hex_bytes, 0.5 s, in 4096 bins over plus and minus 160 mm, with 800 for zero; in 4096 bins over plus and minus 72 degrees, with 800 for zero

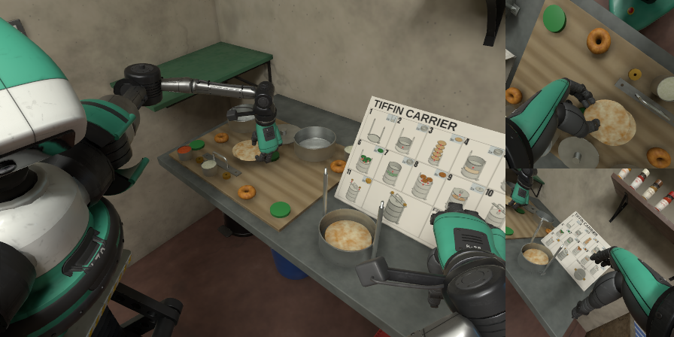R 222 428 320, 14 92 36, 34 -39 86, 96, tips 15 -12 123, 21 106 124, 4 106 125, -13 107 122, -28 104 102. L -51 627 930, -31 71 64, -31 -71 64, 31, tips 15 -24 124, 24 -69 125, 6 -70 125, -10 -40 66, -21 -39 60. Base. Camera 706, -6 60 80, 99 10 0

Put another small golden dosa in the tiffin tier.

8008008008008008000008008008008008008008008008008008008008008008007C77208D7800800800AC9800800800800800800800800800800800800800800800800800800
